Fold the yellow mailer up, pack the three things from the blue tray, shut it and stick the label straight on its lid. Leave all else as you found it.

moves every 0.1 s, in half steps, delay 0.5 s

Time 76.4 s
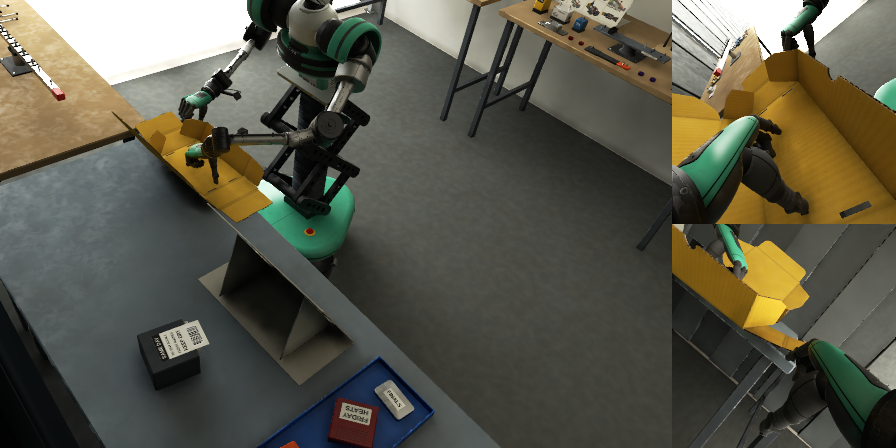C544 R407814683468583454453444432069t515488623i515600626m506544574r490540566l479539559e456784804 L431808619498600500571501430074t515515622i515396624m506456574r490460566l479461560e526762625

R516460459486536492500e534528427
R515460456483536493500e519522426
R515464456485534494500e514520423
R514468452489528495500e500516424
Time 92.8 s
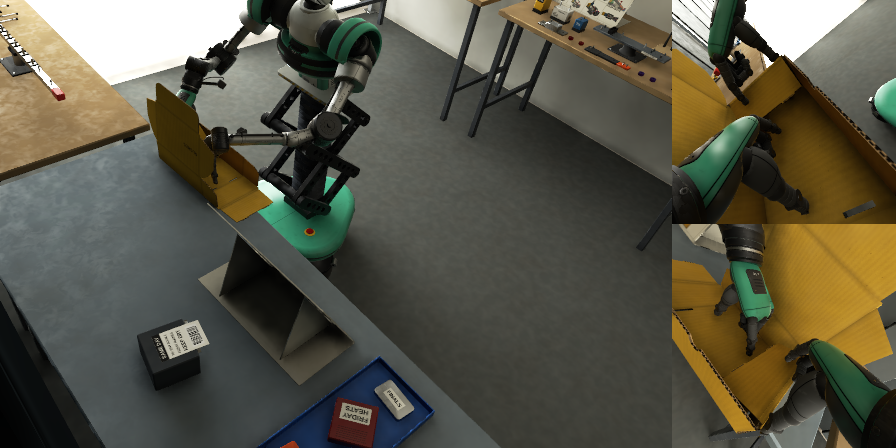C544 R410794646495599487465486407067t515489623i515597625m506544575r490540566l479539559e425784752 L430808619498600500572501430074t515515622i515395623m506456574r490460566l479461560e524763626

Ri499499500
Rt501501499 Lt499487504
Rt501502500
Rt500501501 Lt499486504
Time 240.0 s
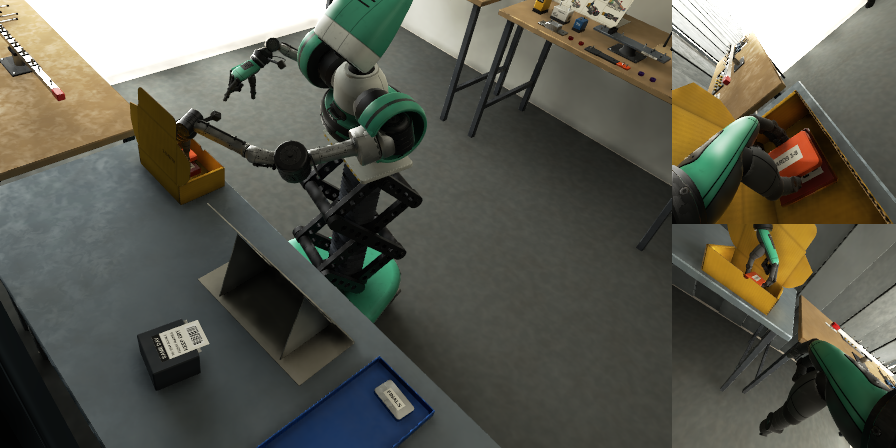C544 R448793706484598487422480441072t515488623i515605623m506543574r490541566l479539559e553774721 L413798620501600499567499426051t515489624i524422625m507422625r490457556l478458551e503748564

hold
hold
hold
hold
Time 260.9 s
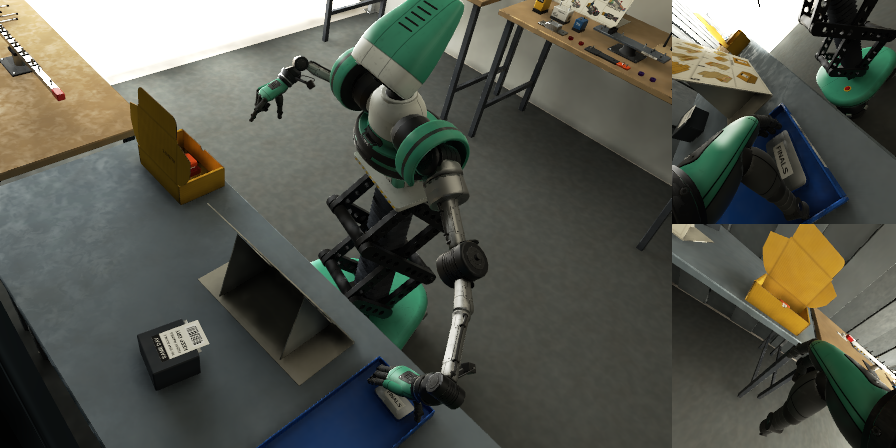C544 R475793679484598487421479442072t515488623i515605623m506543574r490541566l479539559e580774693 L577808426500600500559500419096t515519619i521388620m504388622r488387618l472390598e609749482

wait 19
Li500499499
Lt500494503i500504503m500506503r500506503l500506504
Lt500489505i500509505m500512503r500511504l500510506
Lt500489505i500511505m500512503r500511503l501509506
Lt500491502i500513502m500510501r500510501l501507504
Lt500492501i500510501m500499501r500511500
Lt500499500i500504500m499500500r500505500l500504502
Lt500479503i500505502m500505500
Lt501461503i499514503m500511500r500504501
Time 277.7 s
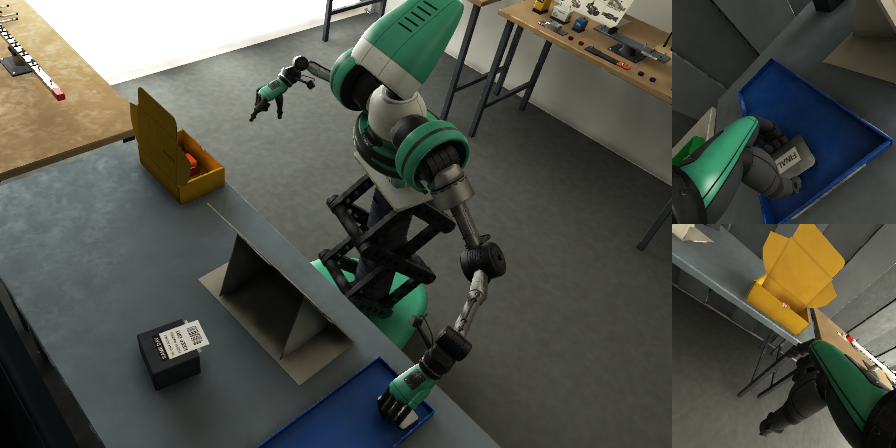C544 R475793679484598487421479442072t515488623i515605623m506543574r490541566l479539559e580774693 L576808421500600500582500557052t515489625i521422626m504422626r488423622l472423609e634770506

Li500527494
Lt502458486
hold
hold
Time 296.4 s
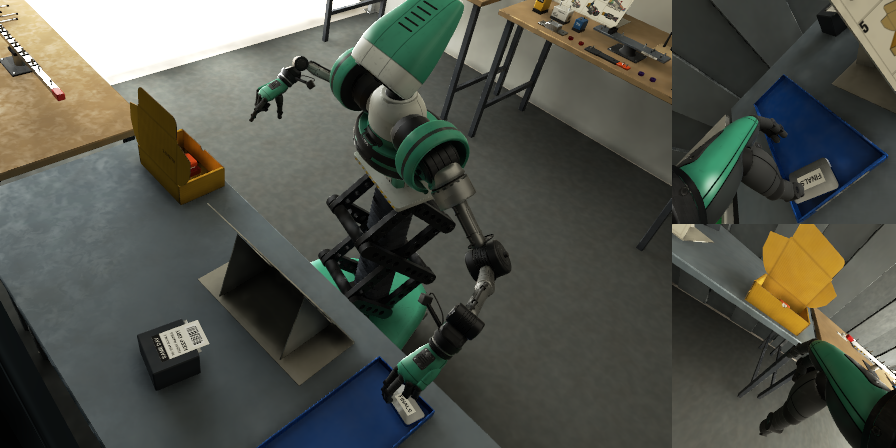C544 R475793679484598487421479442072t515488623i515605623m506543574r490541566l479539559e580774693 L577789421499600499583501556074t515498625i523408626m506409625r490460566l479461560e635765503

L501528498
L493512495498500499500
L488512493
L485512489t499498500
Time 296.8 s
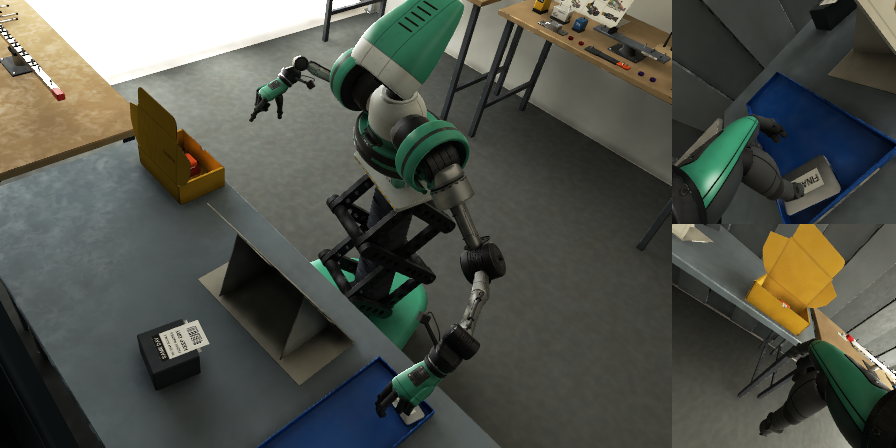C544 R475793679484598487421479442072t515488623i515605623m506543574r490541566l479539559e580774693 L575801418495600497586506551074t515498625i523408626m506409625r490460566l479461560e633769504

L485510489
L483510488t499492501
L482508490t500490501
L488498493t500489501
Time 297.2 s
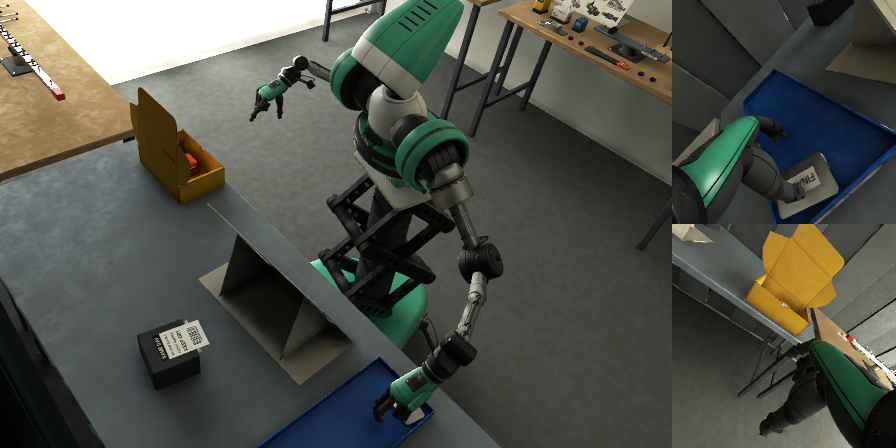C544 R475794679484598487421479442072t515488623i515605623m506543574r490541566l479539559e580774693 L574805417495600497586506551079t515502624i523408626m506409625r490460566l479461560e631770503

L498486499499500502500t501488501
L524466519503500497500t501491500
L545454537507500490500t500499500
L538464532t500504500
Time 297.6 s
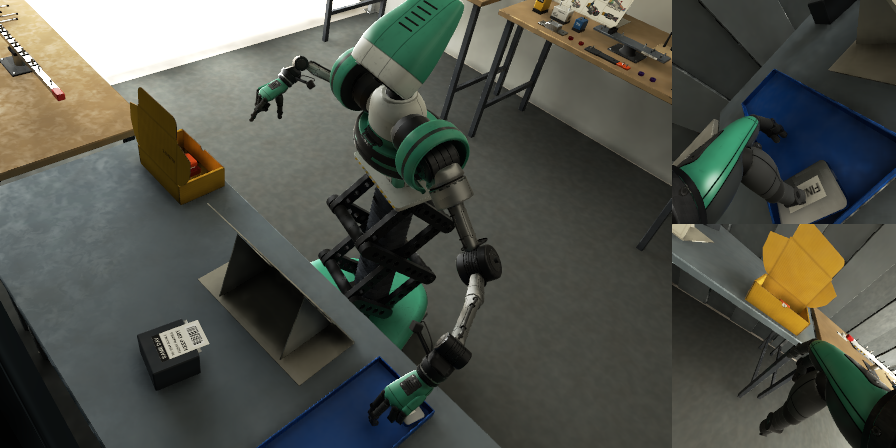C544 R475793679484598487421479442072t515488623i515605623m506543574r490541566l479539559e580774693 L572805415496600497586505551082t515505624i523408626m506409625r490460566l479461560e629769502

Lt500505500
Lt500504500
hold
L500500500501500498500
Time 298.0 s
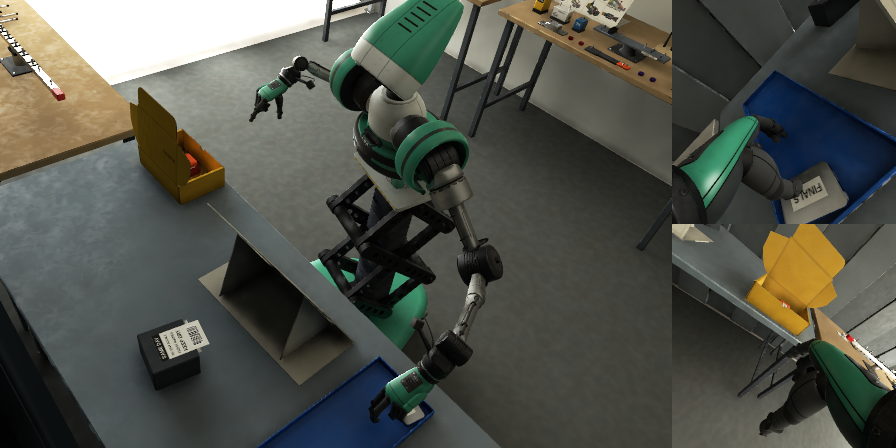C544 R475793678484598487421480442072t515488623i515605623m506543574r490541566l479539559e580775693 L574801417497600499586503551069t515493624i523408626m506409625r490460566l479461560e630768501

hold
hold
L500498500
hold
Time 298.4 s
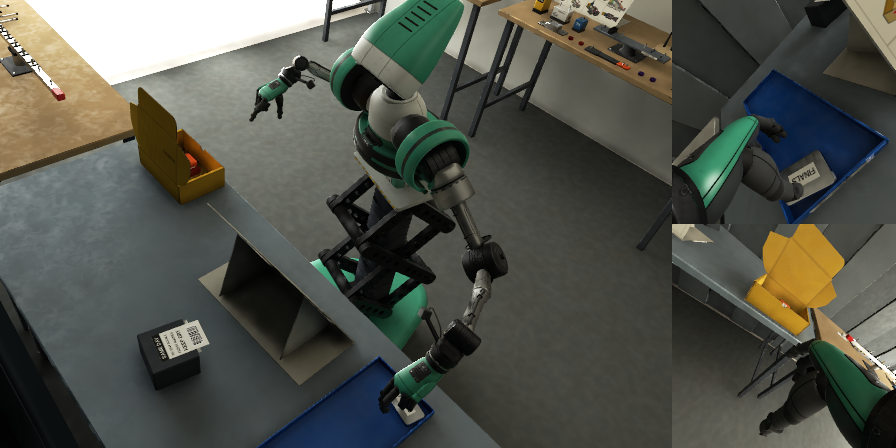C544 R475793679484598487421480442072t515488623i515605623m506543574r490541566l479539559e580774693 L577798420500600500586500551075t515498624i523408626m506409625r490460566l479461560e633767503

hold
hold
hold
hold
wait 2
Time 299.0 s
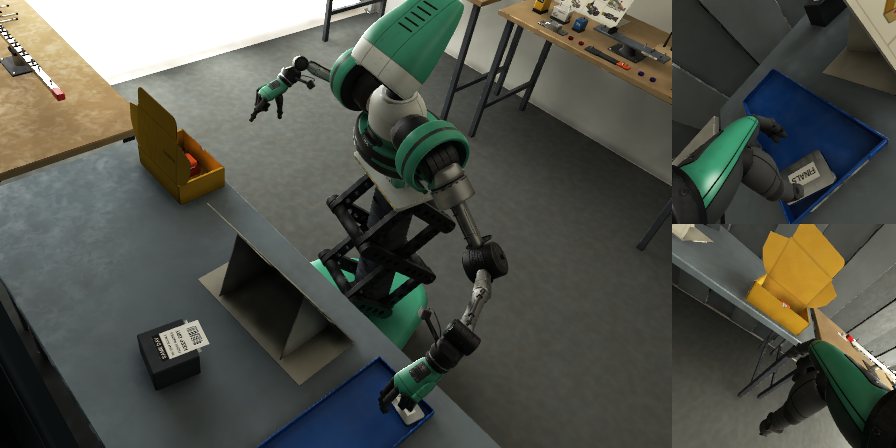C544 R475793679484598487421479442072t515488623i515605623m506543574r490541566l479539559e580774693 L577798420501600500586499551075t515498624i523408626m506409625r490460566l479461560e633767503

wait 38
Lt510494501i501494499m500497500
Lt540472497i501482495m500485500r500502510l500500502
Lt555446482i502462483m500462494r498481544l498496524
Lt543427463i502457474m499454486r493432551l489468543
Lt503425454i501474482m498462482r493400520l485429530
Lt485451468i501489490m498480486r495417487l483422499
Lt485478486i501495494m499491492r500469486l490457488
Lt491494498i501499499m500499500r500494495
Lt495504507i502509509m500533518r501519512l500503502
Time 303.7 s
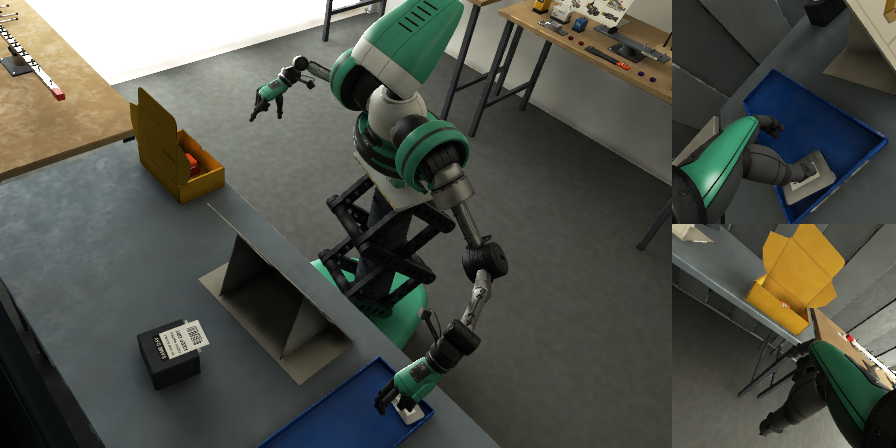C544 R475793679484598487421479442072t515488623i515605623m506543574r490541566l479539559e580774693 L577798420501600500586499551066t566461616i525379615m506380623r489455598l476461576e633767503

Lt490512513i502518515m501588510r504568512l504534513
Lt483518515i501528519m501602465r507597476l513571496
Lt478517510i501521513m501567439r506573442l515572465
Lt483510506r503529445l504541452
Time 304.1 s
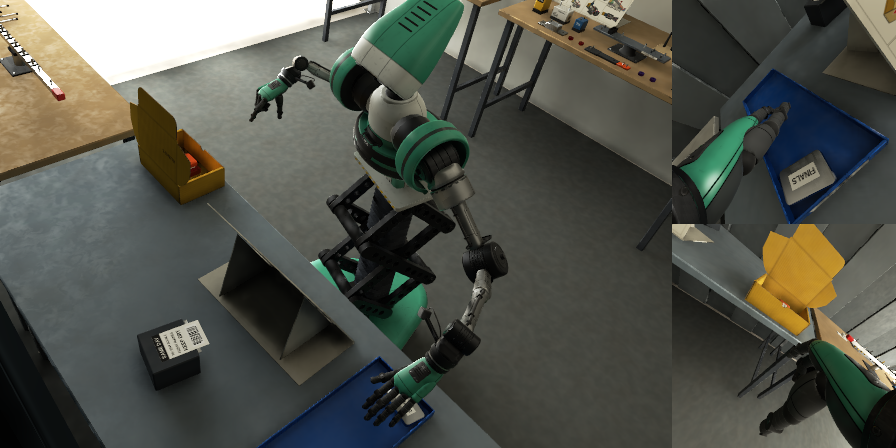C544 R475793679484598487421479442072t515488623i515605623m506543574r490541566l479539559e580774693 L577798420501600500586499551030t561400577i526359600m504352607r483361604l461383591e633767503

Lt492503499i500505502l505510469
Lt499503500m500500495r500499493l504499491
Lt501503501l502499496
Lt500503501
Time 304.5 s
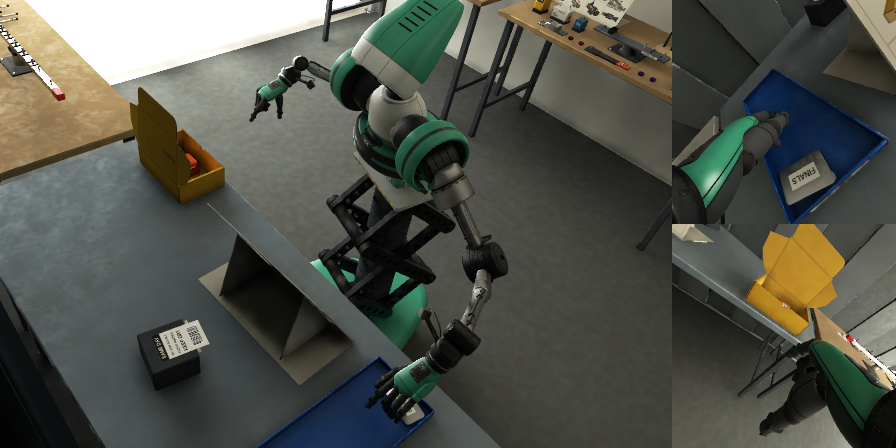C544 R475793679484598487421479442072t515488623i515605623m506543574r490541566l479539559e580774693 L577798420501600500586499551000t545413592i529382617m505454597r489452601l473440599e633767503

Ll500500498
Ll500499499
hold
hold
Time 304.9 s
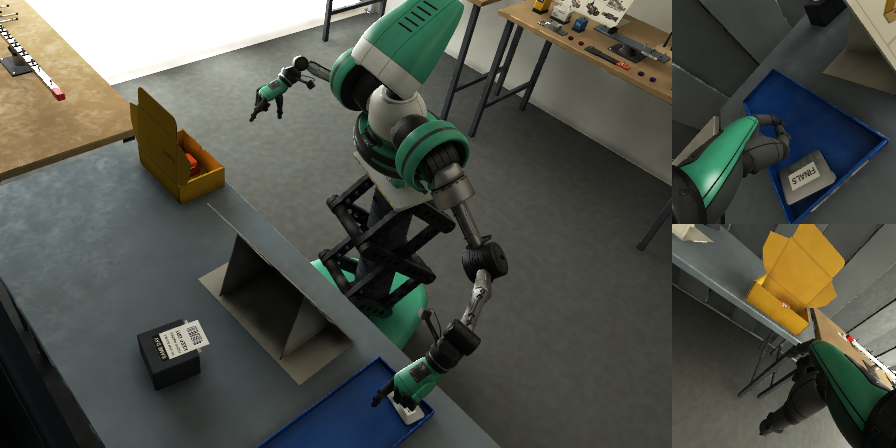C544 R475793679484598487421479442072t515488623i515605623m506543574r490541566l479539559e580774693 L577798420501600500586499551000t533419593i529390621m506460565r490463560l477464558e633767503

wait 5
L526500505504498495500
L551498509506496492500
L564498513507494488500
L564498513507494488500
L564498513510494487500
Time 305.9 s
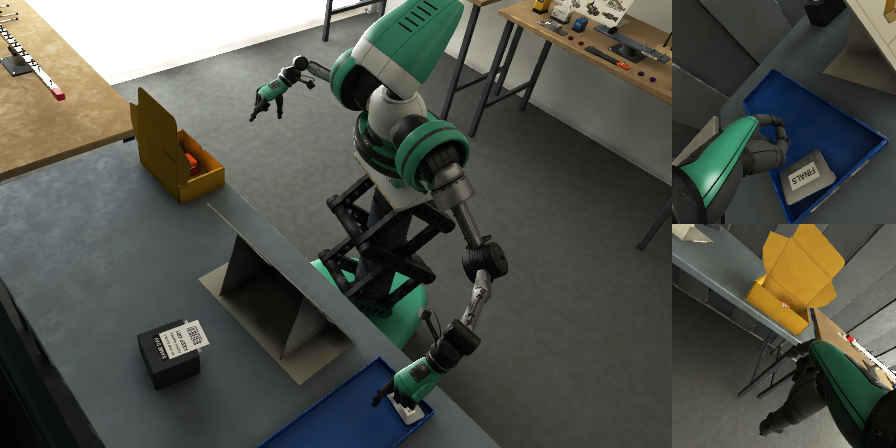C544 R475793679484598487421479442072t515488623i515605623m506543574r490541566l479539559e580774693 L577798420501600500586499551000t533422594i529390621m505460564r490462559l478462554e633767503

L564498513510496487500
L564498513508496486500e523484508
L562502512507494488500
L552514510507494490500
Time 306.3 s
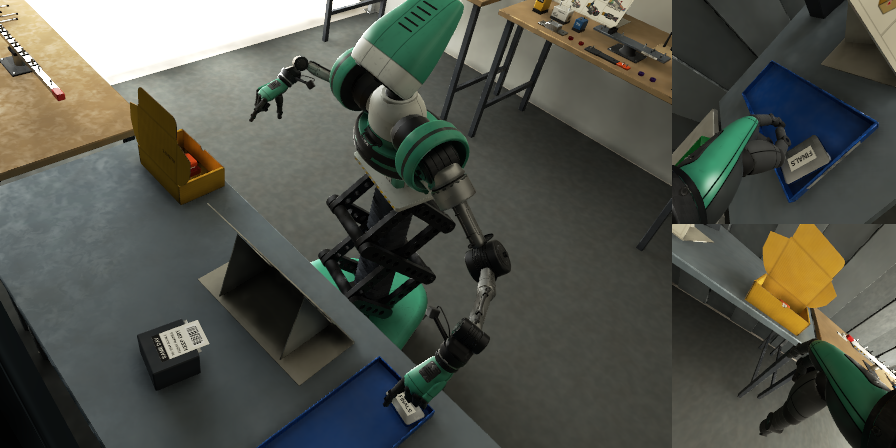C544 R475793679484598487421479442072t515488623i515605623m506543574r490541566l479539559e580774693 L588798422507600504584492554000t533422594i529390621m505460564r490462559l478462554e637766505

L541528507506496492500
L523524503
L508510501
hold
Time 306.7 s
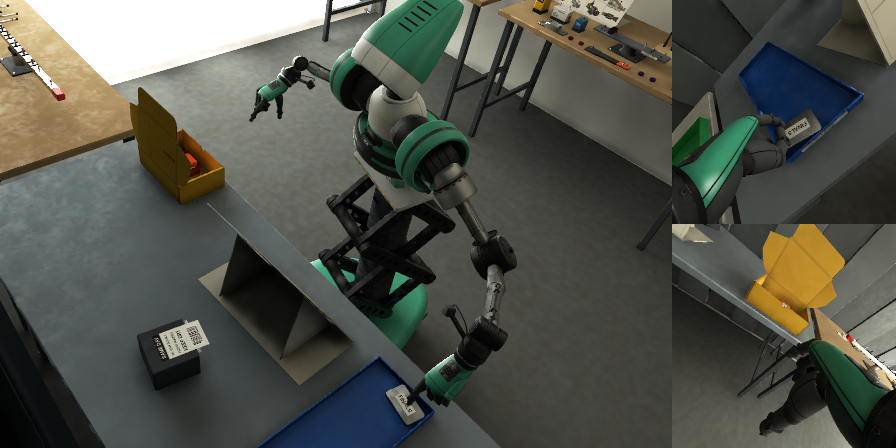C544 R475793679484598487421479442072t515488623i515605623m506543574r490541566l479539559e580774693 L600798425514599510581483555000t533422594i529390621m505460564r490462559l478462554e640765507

hold
hold
hold
hold
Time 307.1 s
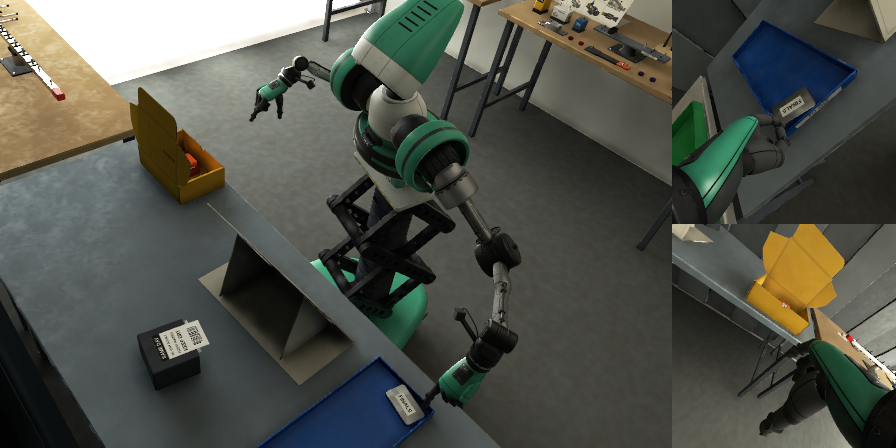C544 R475793679484598487421479442072t515488623i515605623m506543574r490541566l479539559e580774693 L609801427519597514579476557000t533422594i529390621m505460564r490462559l478462554e642764509

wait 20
L499508502
L497516501501500498500
L497520501
L498518499
hold
hold
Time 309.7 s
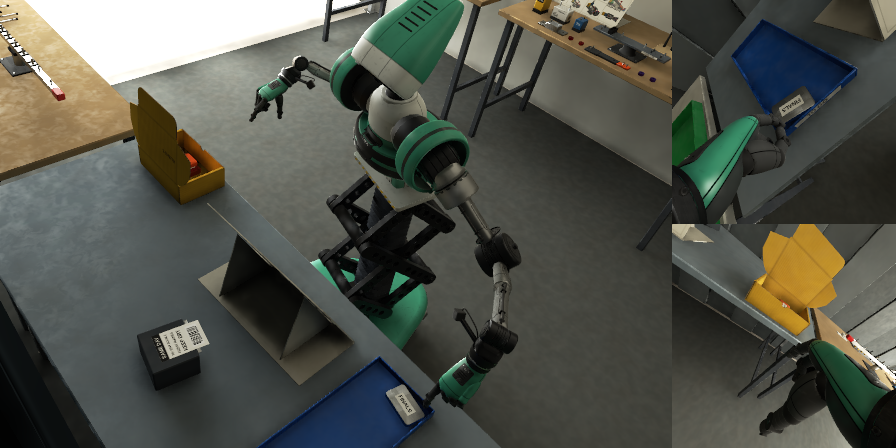C544 R475793679484598487421479442072t515488623i515605623m506543574r490541566l479539559e580774693 L609802427519597514579476557000t533422594i529390621m505460564r490462559l478462554e642765509

hold
hold
hold
hold
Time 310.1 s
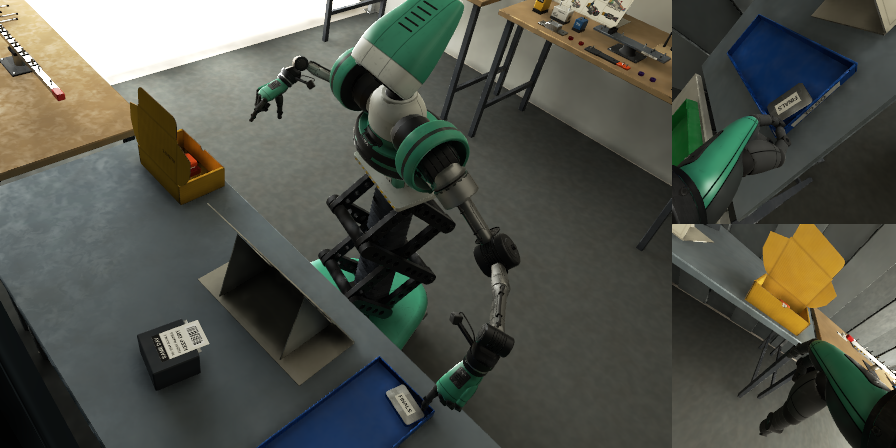C544 R475793679484598487421479442072t515488623i515605623m506543574r490541566l479539559e580774693 L608806427520597515578475557000t533422594i529390621m505460564r490462559l478462554e642765509

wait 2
L500500500
hold
L501506498
L499514497
L498516499
hold
Li500499500
hold
Li501499500
